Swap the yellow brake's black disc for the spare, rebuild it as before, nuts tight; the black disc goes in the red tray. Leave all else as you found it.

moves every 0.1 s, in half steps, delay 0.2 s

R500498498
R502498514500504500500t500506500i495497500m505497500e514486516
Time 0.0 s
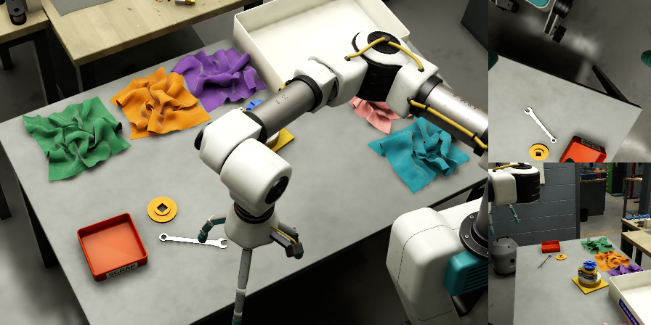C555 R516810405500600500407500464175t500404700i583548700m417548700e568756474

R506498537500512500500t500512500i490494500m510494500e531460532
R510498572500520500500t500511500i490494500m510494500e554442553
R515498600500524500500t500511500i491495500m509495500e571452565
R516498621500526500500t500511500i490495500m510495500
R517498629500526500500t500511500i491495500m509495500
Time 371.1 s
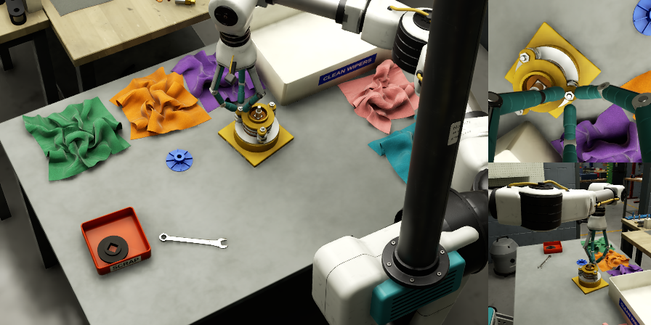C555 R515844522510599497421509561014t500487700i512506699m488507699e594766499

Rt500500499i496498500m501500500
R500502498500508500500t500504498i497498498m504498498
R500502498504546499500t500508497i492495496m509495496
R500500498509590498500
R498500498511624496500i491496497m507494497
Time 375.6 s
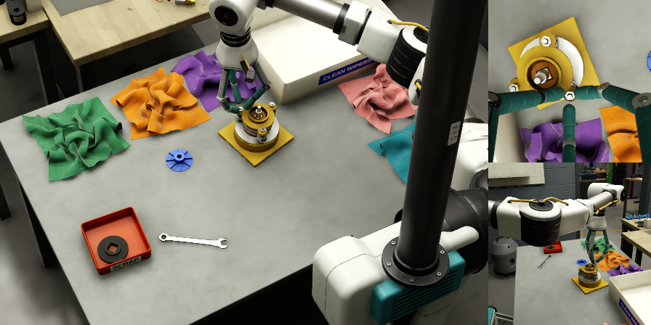C555 R516844522510599497402510518014t500487699i511506699m488506699e594775497

R500498498487362503500
R501498496487358505500
R501496496487356505500
R498498498487356503500
R498498498487356503500
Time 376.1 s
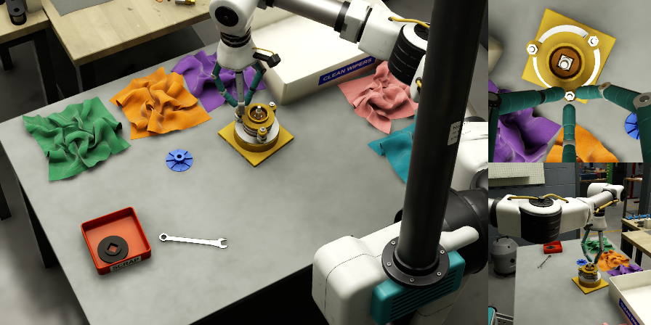C555 R516844522509600497425505434015t500487699i512507699m488506699e594774498

R498498498487356503500
R500498498487356503500
R500496498487354505500
R500498498485354503500
R498498498485356503500
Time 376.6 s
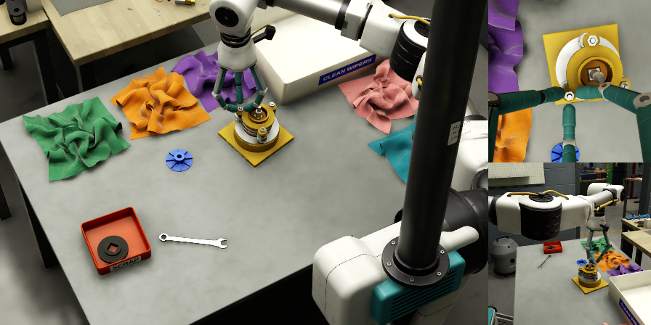C555 R516844522509600498517496402015t500487699i512507699m488506699e595771498

R498498498487356503500
R498498498487356505500
R501498496487356505500
R500496498487356505500
R500496498487356503500
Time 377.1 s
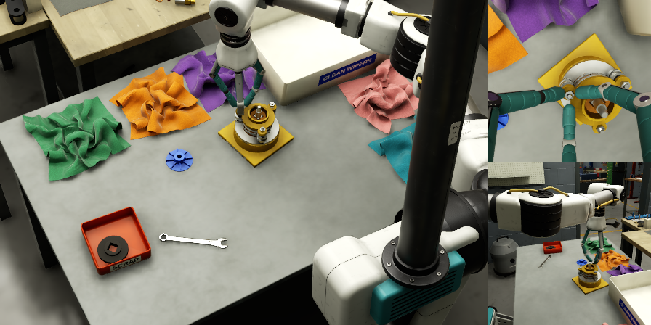C555 R516844522509600497593490465015t500487699i512507699m488506699e594770498

R500496498487354503500
R498498498487354503500
R498498498485356503500
R498498498485356503500
R500498498485356505500
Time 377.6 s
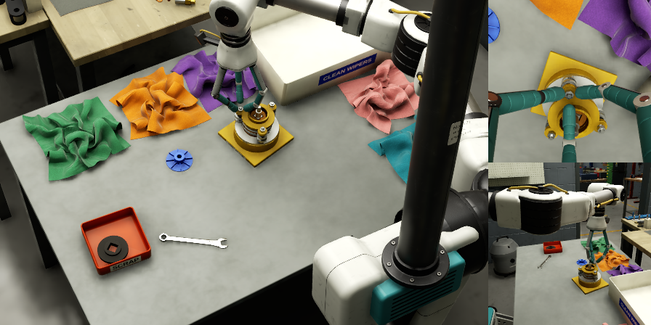C555 R516844522509600498577494563015t500487699i512507699m488506699e595768499

R500498498487356505500
R500496498487356505500
R498496498487356503500
R498496498487354503500
R498498498487362503500
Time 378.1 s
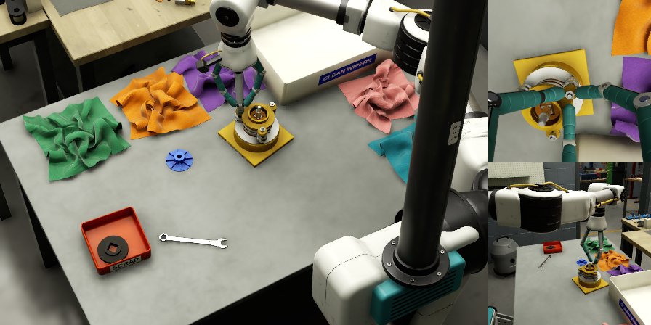C555 R516844522509600497485504599015t500487699i512507699m488506699e595767499

R501498496491400502500
hold
hold
R500498498498494500500
hold
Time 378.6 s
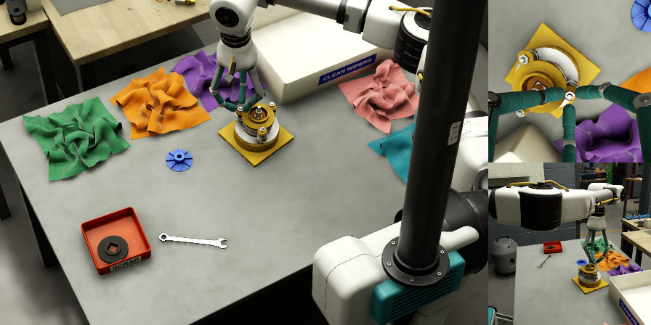C555 R516844522509600498423509563015t500487699i512507699m488506699e595766499

hold
hold
R498506498500498500500
R498512498500496500500t500501500i498499500m502499500
R498514498t500503500i496498500m504498500
R498508498
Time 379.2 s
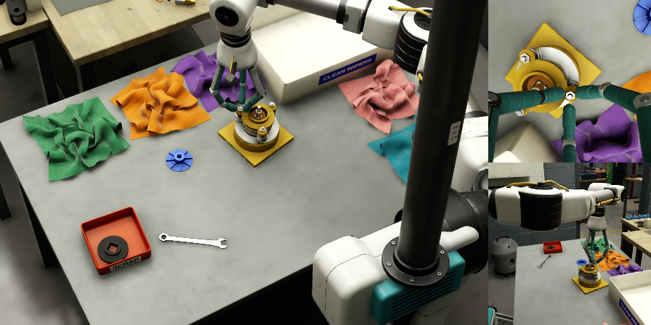C555 R516844522509600497422509561015t500487699i512507699m488506699e594766499

R498502498502498500500t500503500i496498500m500501500
R498500498502506500500t500501500i498499499m503499499
R500500498504544499500t500505498i494496497m508495497
R500500498509590498500t500506498i493496497m510494497
R500500498513624497500m508494497
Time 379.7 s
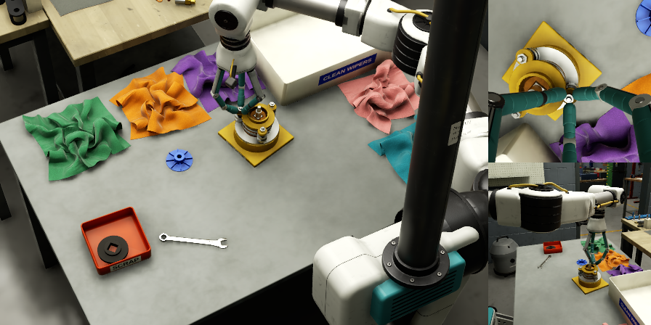C555 R515846522509600497421509561009t500489699i509505699m490506699e594767499

R498500498513640497500
R499500496513644497500m506494497
R499500496513646497500
R501500496513646497500
R499500496513646495500i493498498m507492497
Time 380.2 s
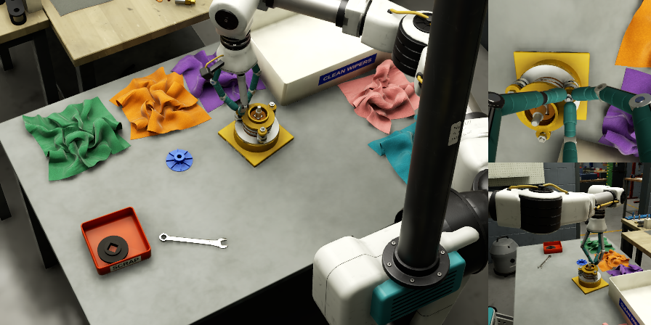C555 R515846522509600497488504599007t500490699i508504699m492506699e594768499

R498500498515646495500
R498500498515646495500
R499500496515646497500
R499500496513646497500
R498500498513646497500
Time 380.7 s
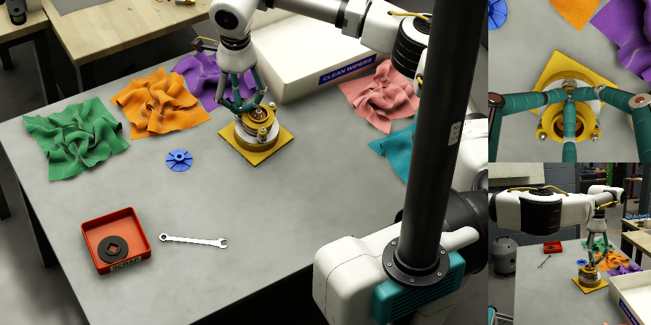C555 R516846522509600497579494561006t500491699i508504699m492505699e594769498

R498500498513646495500
R498500498513646495500i492498497m506493497
R498502498515646495500
R499502496515646497500
R499502496515646497500
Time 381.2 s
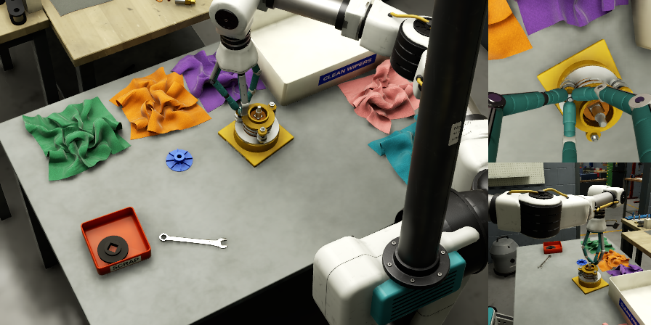C555 R516846522509600497592490462006t500491698i508505699m492504699e594770498

R500502498513646497500
R498502498513646495500
R498502498513646495500
R498502498513646495500
R500502498513646497500i494498498m504495498
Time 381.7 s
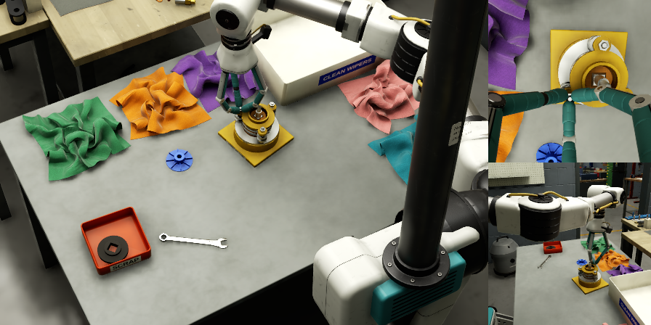C555 R516846522509600497514496401005t500491698i507505698m492504698e595772498

R500502498513646497500
R500502498513646495500
R498502498513646495500
R498502498513646495500
R501502496513638497500
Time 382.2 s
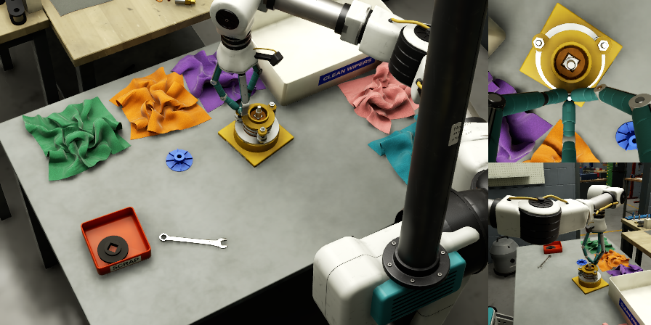C555 R516846522509600497422505437004t500491698i507504698m492503698e594774498

R501502496509600496500
R501502496507556497500t500503499i497499500m503498500
R499500496t500501499i500500501m500501500
R501498496t500499500i502500500m499502500
R501492496500502500500t500498500i503501500m498502500
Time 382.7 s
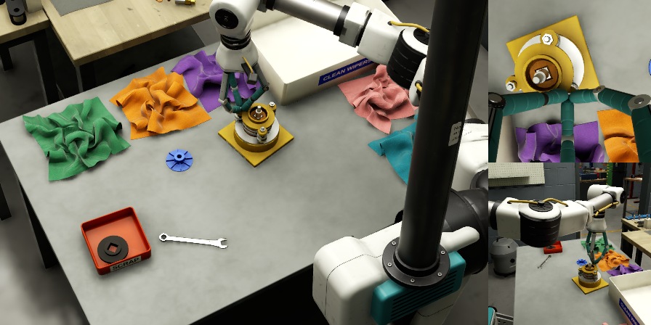C555 R515845522509600497402509515002t500491698i505504697m494501697e594776497

R500486498
R498484498m498501501
Rt500499501i502501501m498502501
Rt500498501i503502501m497503501
Ri503502501
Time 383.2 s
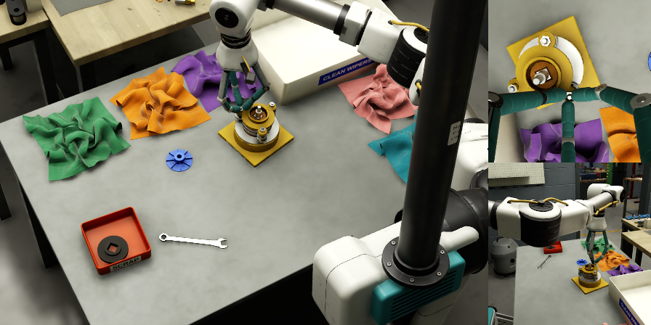C555 R516844522509600498402509519006t500489698i508504698m492503698e594775497

Rt500498500i502501501m498502501
hold
R500498498498476502500m499501501
R500498498493432503500
R500498498489392502500
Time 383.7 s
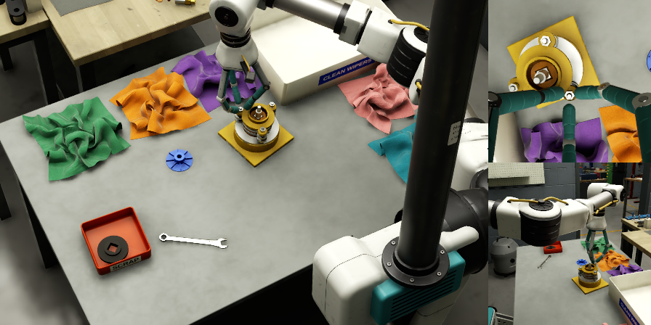C555 R515844522509600497402509518014t500486699i511506699m488506699e594775497

R498498498487368503500
R499498496487358503500
R498496498487356503500
R500496498487356503500
R500496498487356505500
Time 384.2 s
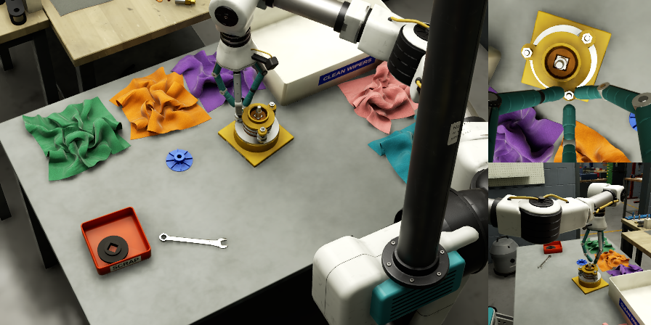C555 R515844522509600497419506442015t500486699i511506699m488507700e594774498

R501498496487356505500
R500498498487356505500
R498498498487354503500
R498498498487354503500
R498498498487354503500
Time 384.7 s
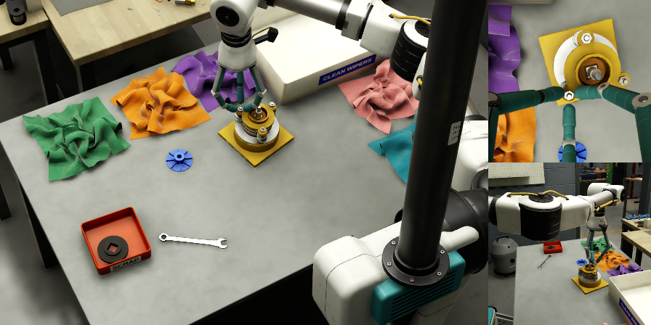C555 R516844522509600497508496400015t500486699i511506699m488507700e595772498

R500498498487356503500
R500498498487356505500
R500498498487356505500
R500496498487356505500
R498496498487356503500
